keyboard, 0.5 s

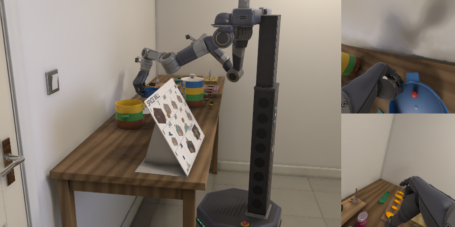R 130 347 2656, -39 82 42, 7 -42 90, 72, tips 15 -13 123, 15 106 124, 7 44 74, -10 40 66, -22 39 60. L -173 520 2200, 24 95 21, 72 -32 62, 0, tips 16 -38 124, 23 -54 125, 6 -53 125, -9 -40 58, -21 -40 53. Base. Camera 596, 0 28 96, 100 0 0

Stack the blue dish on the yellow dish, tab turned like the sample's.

L> a16 r80 s92 e22 ring -1 -2 -1
